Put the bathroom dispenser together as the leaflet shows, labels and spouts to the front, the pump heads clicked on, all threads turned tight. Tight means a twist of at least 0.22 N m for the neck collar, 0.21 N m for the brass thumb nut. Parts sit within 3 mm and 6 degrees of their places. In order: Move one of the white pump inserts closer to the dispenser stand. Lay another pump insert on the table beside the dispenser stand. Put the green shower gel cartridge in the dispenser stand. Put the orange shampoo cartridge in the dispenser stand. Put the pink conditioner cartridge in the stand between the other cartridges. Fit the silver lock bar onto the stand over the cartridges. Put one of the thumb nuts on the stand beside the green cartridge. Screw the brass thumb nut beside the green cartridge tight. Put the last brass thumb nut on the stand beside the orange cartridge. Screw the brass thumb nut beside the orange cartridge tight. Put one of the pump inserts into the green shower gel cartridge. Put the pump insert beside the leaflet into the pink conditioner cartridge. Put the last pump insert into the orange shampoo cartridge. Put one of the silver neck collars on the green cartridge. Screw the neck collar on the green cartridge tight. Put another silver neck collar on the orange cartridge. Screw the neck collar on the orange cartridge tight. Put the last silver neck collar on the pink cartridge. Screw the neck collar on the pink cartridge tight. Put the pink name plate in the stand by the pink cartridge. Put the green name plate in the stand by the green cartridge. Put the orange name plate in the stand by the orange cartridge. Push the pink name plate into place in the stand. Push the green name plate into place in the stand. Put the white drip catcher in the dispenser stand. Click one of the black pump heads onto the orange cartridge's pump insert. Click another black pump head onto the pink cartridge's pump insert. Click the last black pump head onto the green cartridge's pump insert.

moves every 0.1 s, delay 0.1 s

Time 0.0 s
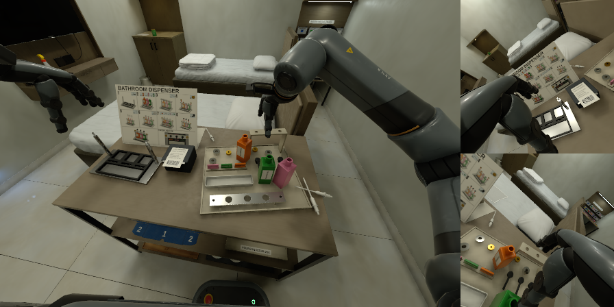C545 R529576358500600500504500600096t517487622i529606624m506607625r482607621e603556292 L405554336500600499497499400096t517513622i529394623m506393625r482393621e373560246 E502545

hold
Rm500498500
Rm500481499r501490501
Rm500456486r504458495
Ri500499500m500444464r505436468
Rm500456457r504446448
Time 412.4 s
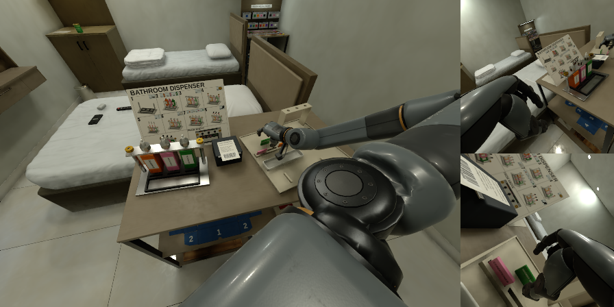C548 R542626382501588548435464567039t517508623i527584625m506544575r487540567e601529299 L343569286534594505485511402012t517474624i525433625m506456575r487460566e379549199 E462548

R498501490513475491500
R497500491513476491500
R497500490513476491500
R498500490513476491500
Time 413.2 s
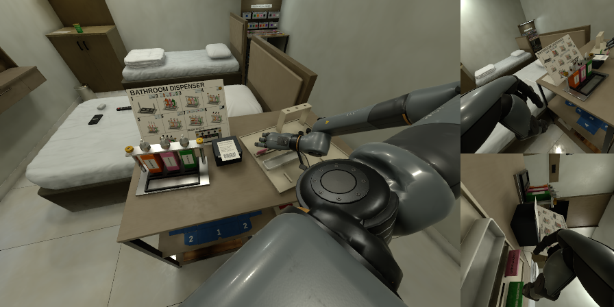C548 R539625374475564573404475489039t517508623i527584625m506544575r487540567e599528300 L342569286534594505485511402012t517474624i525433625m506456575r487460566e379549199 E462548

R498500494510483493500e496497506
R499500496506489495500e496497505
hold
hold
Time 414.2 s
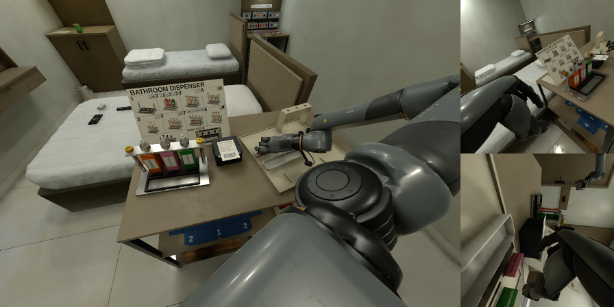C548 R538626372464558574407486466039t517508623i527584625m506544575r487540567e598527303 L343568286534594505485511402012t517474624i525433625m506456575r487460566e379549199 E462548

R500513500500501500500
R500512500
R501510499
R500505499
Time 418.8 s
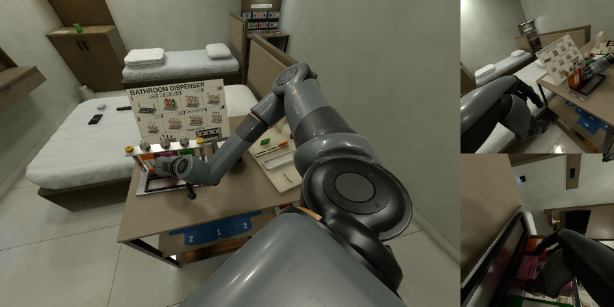C548 R441627342487571569401488493028t516516624i526576625m506545564r487542556e541547344 L342569286534594505485511402012t517474624i525433625m506456575r487460566e379549198 E462548

hold
R500499501
hold
hold
R499504499500502500500
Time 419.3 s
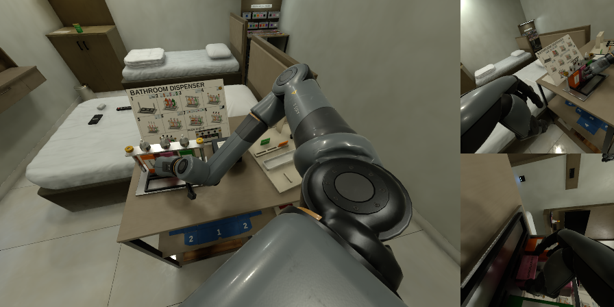C548 R441627343486571569401488493028t516516624i526576625m506545564r487542556e541547344 L342569286534594505485511402012t517474624i525433625m506456575r487460566e379549199 E462548

R499508499500503500500
R499508499
R500508499
R500508500
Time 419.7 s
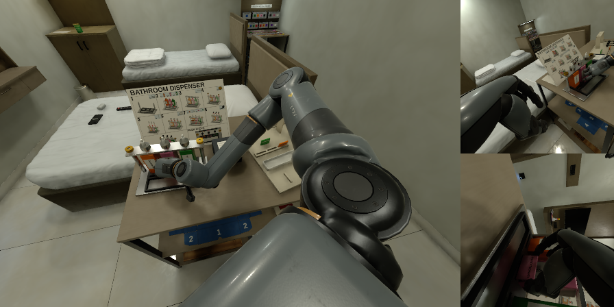C548 R440629342488571569401488496028t516516624i526576625m506545564r487542556e539549344 L343569286534594505485511402012t517474624i525433625m506456575r487460566e379549199 E462548

R500507500
R500504500
hold
hold
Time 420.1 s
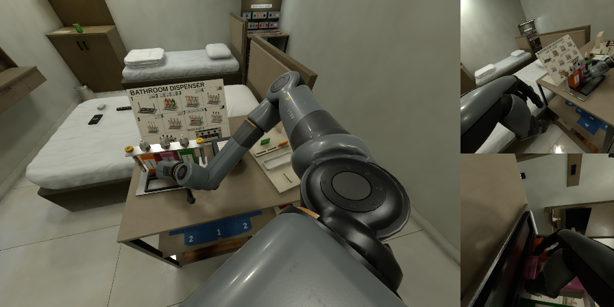C548 R440632342488571569401488496028t516516624i526576625m506545564r487542556e538551344 L343569286534594505485511402012t517474624i525433625m506456575r487460566e379549198 E462548

Rt503513498i499488498r500501500
Rt501504500i500496500
Rt500499500i500501500r500499500
Rt500499500i500501500r500499500
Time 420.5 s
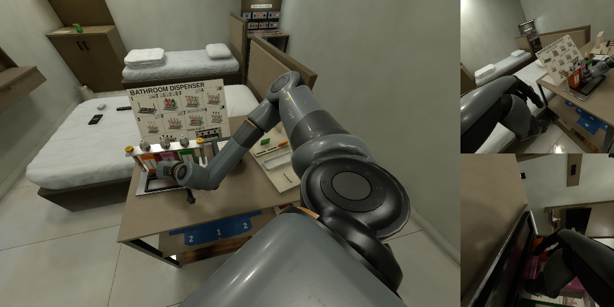C548 R440632342488571569401488496028t517516624i526577625m506545564r486542556e538551344 L342569286534594505485511402012t517474624i525433625m506456575r487460566e379549199 E462548

Rt500498500i500502500
Rt500498500i500502500
Rt500496500i500504500
Ri500503500m500500501r500500501
Rm500499505r500499505
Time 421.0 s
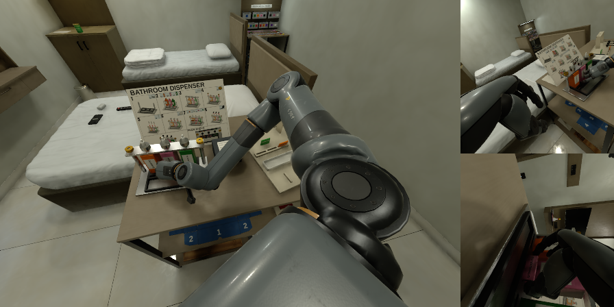C548 R440632342488571569401488496035t516512624i527581625m506545564r487541556e538551344 L343569286534594505485511402012t517474624i525433625m506456575r487460566e379549199 E462548

Rt500499500m500498507r500498506
Rm500499508r500498506
Rt501500500r500500505
Rm500500504r500501504
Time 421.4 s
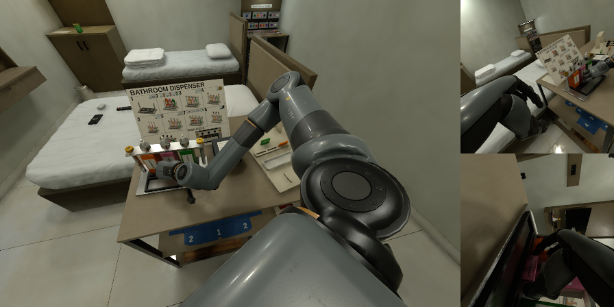C548 R440632342488571569401488496036t516510624i527582625m506544572r487539563e538551344 L343569286534594505485511402012t517474624i525433625m506456575r487460566e379549199 E462548

Rr500501503
R500499500t500501500
hold
hold
R501499500
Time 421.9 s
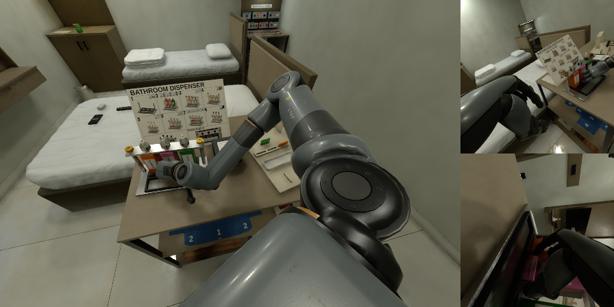C548 R440632342488571569401488495035t517511624i527582625m506543574r487540566e538551344 L343569286534594505485511402012t517474624i525433625m506456575r487460566e379549199 E462548

R501498500
R500497500
R500496500
R500494500
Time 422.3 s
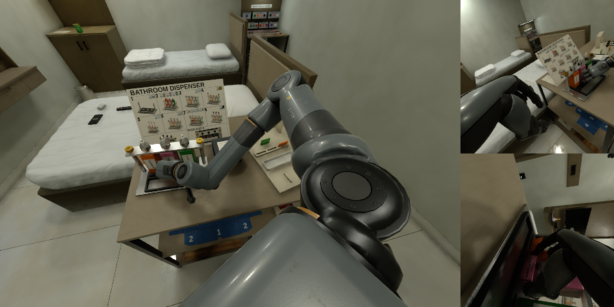C548 R440631342488571569401488495035t517511624i527582625m506543574r487540566e539551344 L342569286534594505485511402012t517474624i525433625m506456575r487460566e379549199 E462548

R500492500e500492500
R500491500
R500492500
R500495500
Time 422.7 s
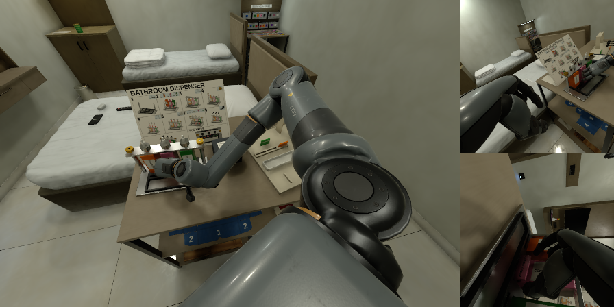C548 R440628342488571569401488496035t517511624i527582625m506543574r487540566e539549344 L343569286534594505485511402012t517474624i525433625m506456575r487460566e379549198 E462548

hold
hold
hold
Re505508500
Re512519500 Le500504501
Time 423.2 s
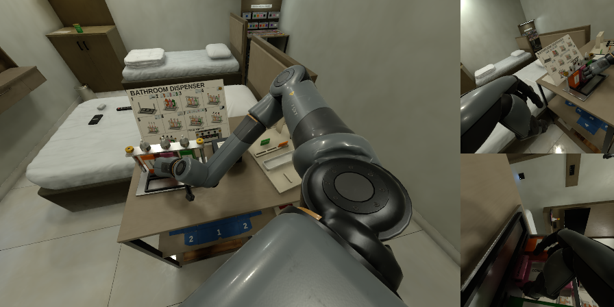C548 R440628342488571569401488496035t517511624i527582625m506543574r487540566e539548344 L343569286534594505485511402012t517474624i525433625m506456575r487460566e379549198 E462548

Re518527498
Re518530497
Re515532495
Re515531494
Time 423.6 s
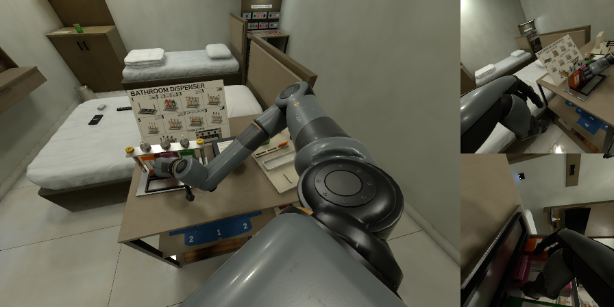C548 R440628342488571569401488496035t517511624i527582625m506543574r487540566e546559343 L342569286534594505485511402012t517474624i525433625m506456575r487460566e379550198 E462548

R500499500e514530492
R501500500e514532490
Re512533488
Re511533487
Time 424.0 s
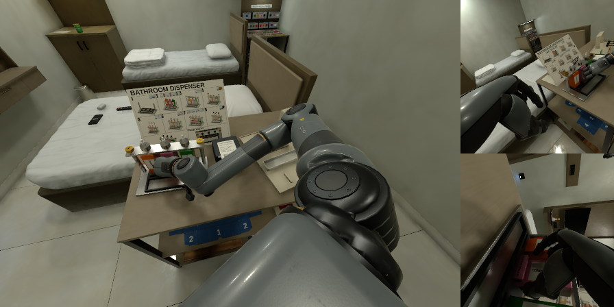C548 R440627342488571569401488496035t517511624i527582625m506543574r487540566e552572340 L343569286534594505485511402012t517474624i525433625m506456575r487460566e379550199 E462548

R500501500e509533485
Re508534482
Re507535479
Re505535477
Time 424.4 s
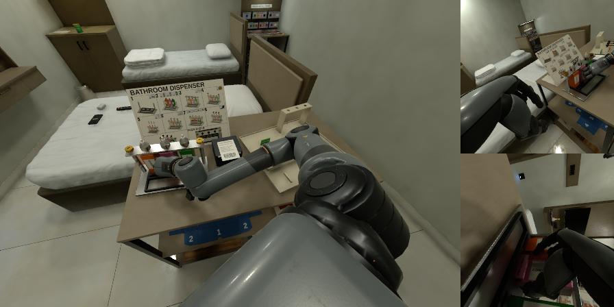C548 R440627342488571569401488496035t517511624i527582625m506543574r487540566e556586333 L342569286534594505485511402012t517474624i525433625m506456575r487460566e379549199 E462548

Re503535475
R501497498t500498500i500502500e501530476
R502489493e500515487
R502477490
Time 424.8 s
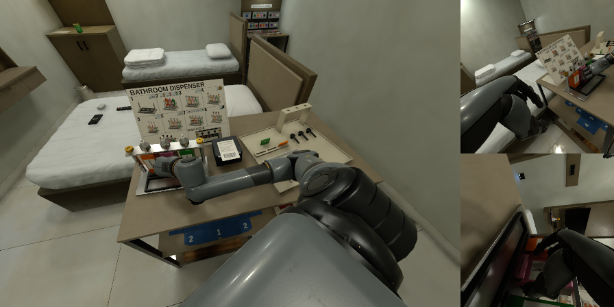C548 R440627342488571569401488496035t517511624i527582625m506543574r487540566e558601323 L343569286534594505485511402012t517474624i525433625m506456575r487460566e379550199 E462548

R501463493
R501451498t500499500
R502444500
R506444502500499499500
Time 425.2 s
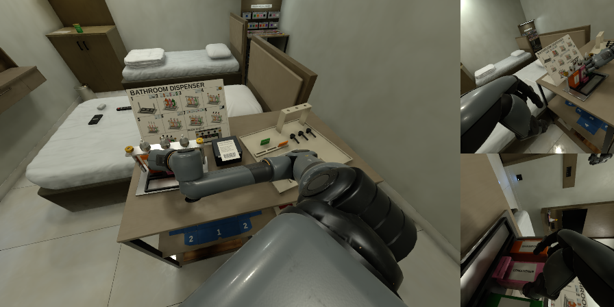C548 R441611340488571569401487496038t517509624i527584625m506543574r487540566e556598326 L343569286534594505485511402012t517474624i525433625m506456575r487460566e379550199 E462548

R515453506501495495500
R524464510503490490500
R529477513506484485500e529468508
R530487513507479482500e534466503
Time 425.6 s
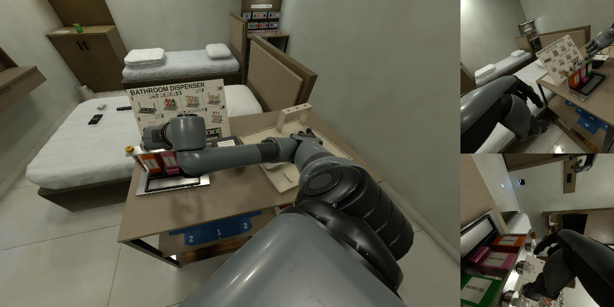C548 R447591342488571570401496487038t517509624i527584625m506543574r487540566e558587333 L343569286534594505485511402012t517474624i525433625m506456575r487460566e379550199 E462548

R530494513507477480500
R531498513507477480500
R532500514506477480500
R532501514506477479500
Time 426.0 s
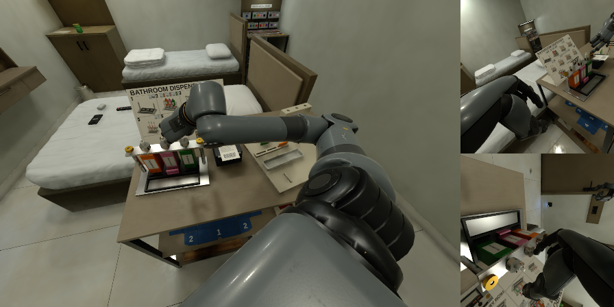C548 R461587349483566573414526457038t517509624i527584625m506543574r487540566e573570332 L342569286534594505485511402012t517474624i525433625m506456575r487460566e379550199 E462548

R531500514507477479500
R531500514507478479500
R532501514507478479500
R532501514507477479500
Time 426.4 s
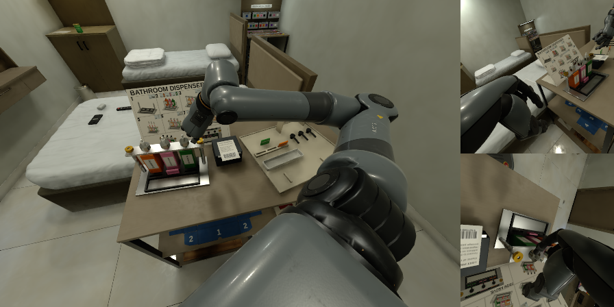C548 R475587355478564573446555436038t517509624i527584625m506543574r487540566e582556329 L342569286534594505485511402012t517474624i525433625m506456575r487460566e379550199 E462548

R532500515507477479500
R532500515507477479500
R532501515507478479500
R532501514507478479500
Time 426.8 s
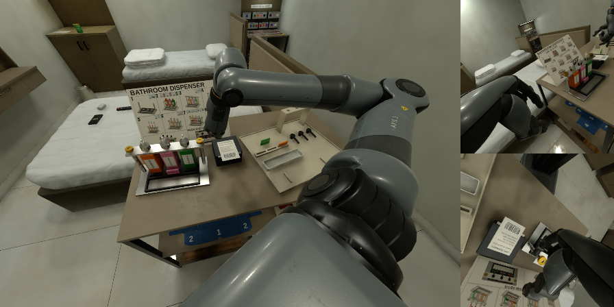C548 R488587361472564571490572432038t517509624i527584625m506543574r487540566e586546325 L342569286534594505485511402012t517474624i525433625m506456575r487460566e379550199 E462548

R531500514507477479500
R531500515508477479500
R531500515508478480500
R531500514508478480500
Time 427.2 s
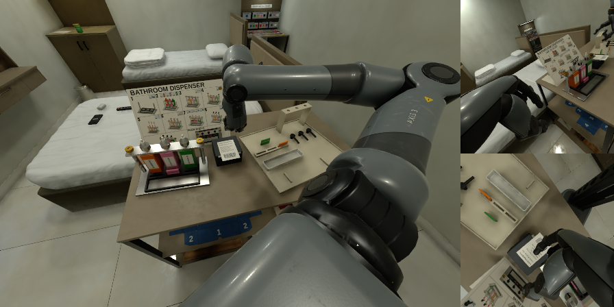C548 R502587368467566568536575445038t517509624i527584625m506543574r487540566e589537320 L343569286534594505485511402012t517474624i525433625m506456575r487460566e379550199 E462548

R531499513508477479500
R530499513507477479500
R530499514507478479500
R531500515507478480500
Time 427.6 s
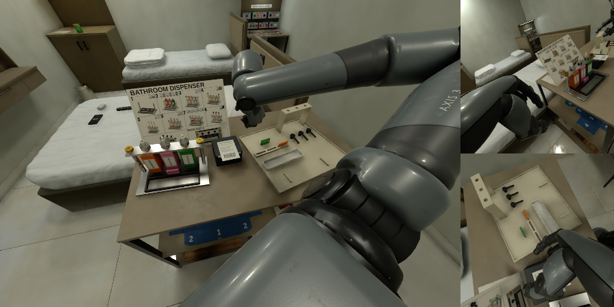C548 R516587374465569564573563472038t517509624i527584625m506543574r487540566e588517310 L343569286534594505485511402012t517474624i525433625m506456575r487460566e379550199 E462548

R531502514507477480500
R530503514508477480500
R530506514508477479500
R529511514508478480500
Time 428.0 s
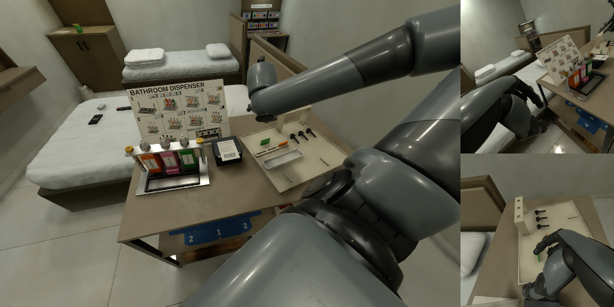C548 R529588381465573559592538508038t517509624i527584625m506543574r487540566e584505299 L342569286534594505485511402012t517474624i525433625m506456575r487460566e379550199 E462548

R527518513507481483500
R525528512505485486500
R521542510503492493500
R516552508
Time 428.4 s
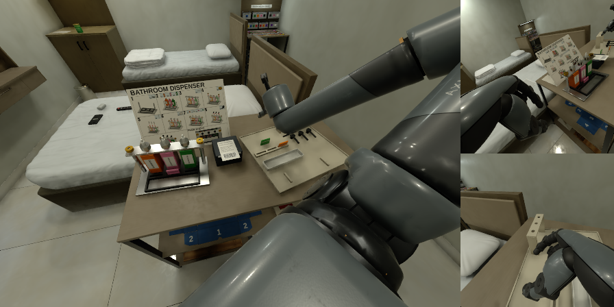C548 R542596386468576556592510538038t517509624i527584625m506543574r487540566e581502298 L343569286534594506485511402012t517474624i525433625m506456575r487460566e379550199 E462548

R509556504
R503552501
R500541500
R500527500
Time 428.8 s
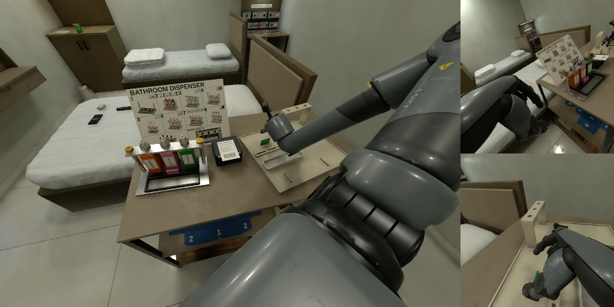C548 R546619388468576556591509540038t517509624i527584625m506543574r487540566e588519311 L342569286534594505485511402012t517474624i525433625m506456575r487460566e378550198 E462548

R500512499
R500503499
hold
hold
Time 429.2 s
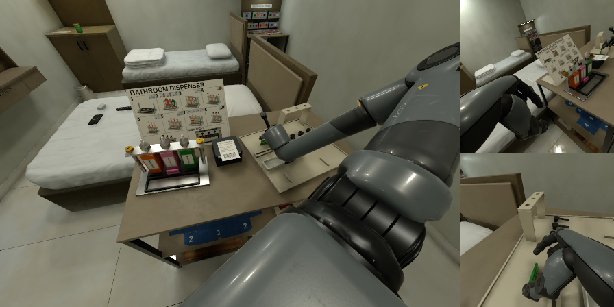C548 R546626388468576557591509540038t517509624i527584625m506543574r487540566e591528314 L342569286534594505485511402012t517474624i525433625m506456575r487460566e379550199 E462548

hold
R500505501500506502500
R499510502500511505500
R499513503500508504500
R500513502500504502500
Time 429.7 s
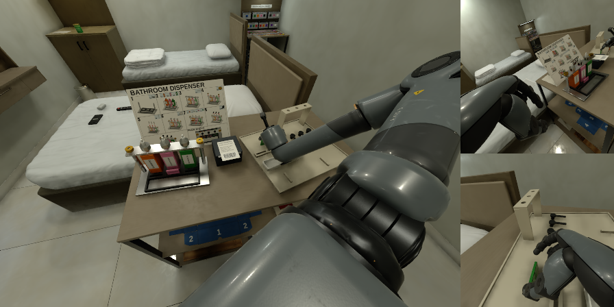C548 R546629388470575559594513532038t517509624i527584625m506543574r487540566e592533315 L343569286534594505485511402012t517474624i525433625m506456575r487460566e379550199 E462548

R500514500
R500513500
R500508500
R500502500
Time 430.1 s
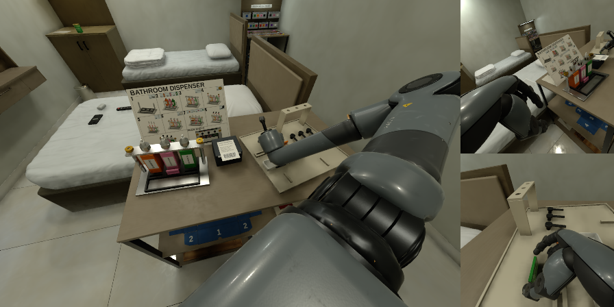C548 R546635389471574560595514529038t517509624i527584625m506543574r487540566e594542316 L342569286534594505485511402012t517474624i525433625m506456575r487460566e379550199 E462548

hold
hold
Rt500502500i500497500
Rt500504500i499495500
hold
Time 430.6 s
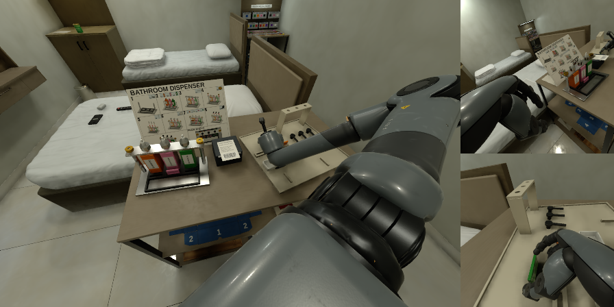C548 R546635389471574560595514529037t517509624i527582625m506543574r487540566e594542316 L342569286534594505485511402012t517474624i525433625m506456575r487460566e379550199 E462548

Rt500504500i500495500
Ri499495500
Rt500503500i500495500
Rt500499500i500499500
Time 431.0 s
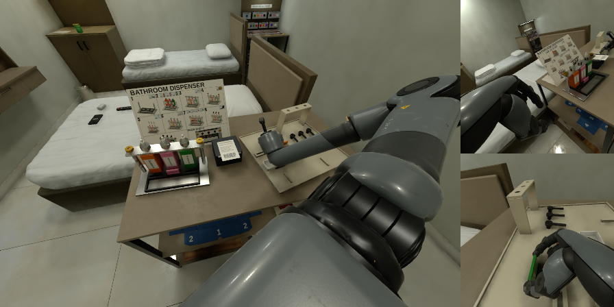C548 R546635389471574560595514529031t517513624i526577625m506543574r487540566e594542316 L343569286534594505485511402012t517474624i525433625m506456575r487460566e379550199 E462548

Rt500505500i499494499
Rt501511499i499489498m500500497r500500497
Rt501517498i499485497
R500498500m500500497r500500497
R500490500t502517498i499484497m500500497r500500497
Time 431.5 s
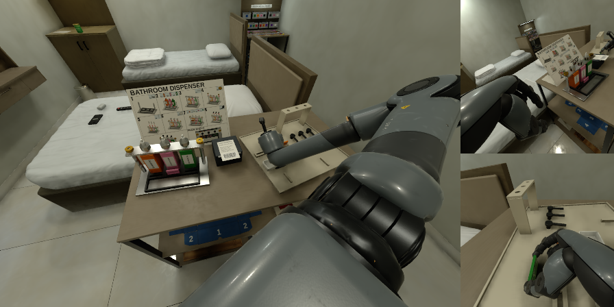C548 R546635389471574560595514529029t516514624i526575625m506544572r487540564e594542316 L342569286534594505485511402012t517474624i525433625m506456575r487460566e379550199 E462548

R500480500m500500497r500500497
R500469499m500500497
R499461499i499483496m500500497r500500497
R498453499
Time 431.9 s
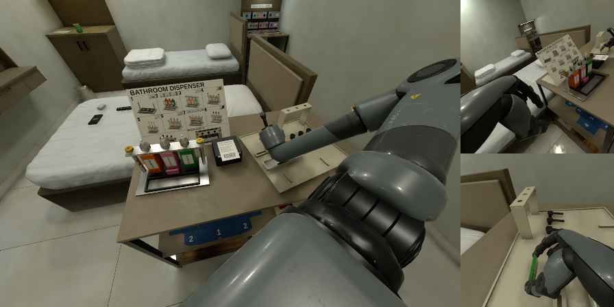C548 R546627389471574560595514529028t515515624i526575625m506544569r487540561e592532315 L342569286534594505485511402012t517474624i525433625m506456575r487460566e378550199 E462548

R496447498m500500497r500501497
R486450492501500499500
R473458486501501499500
R461474481501503499500t504517497m500501498r500501499
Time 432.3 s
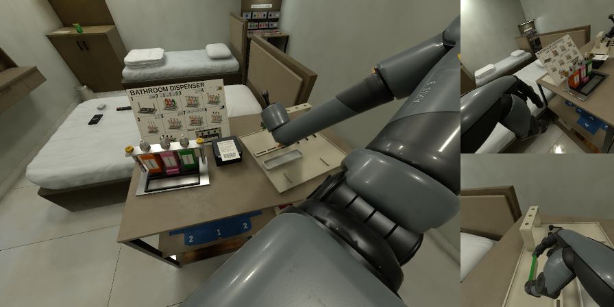C548 R543605387471574561595514529028t515514624i526574625m506544566r487541558e584510307 L343569286534594505485511402012t517474624i525433625m506456575r487460566e379550199 E462548

R455489478501504498500e515542527
R464498483e518561532
R478500490501503500500e521574526
R484500491501503500500e516578521
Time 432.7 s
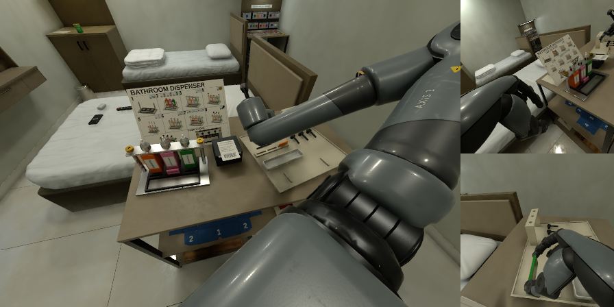C548 R526598379475574563596511525029t516514623i526574625m506545564r487542557e588523314 L343569286534594505485511402012t517474624i525433625m506456575r487460566e379550199 E462548

R483500490501502500500e502560518
R481501490501502499500e491541518
R479501490501502499500e486533519
R479501491e483526518
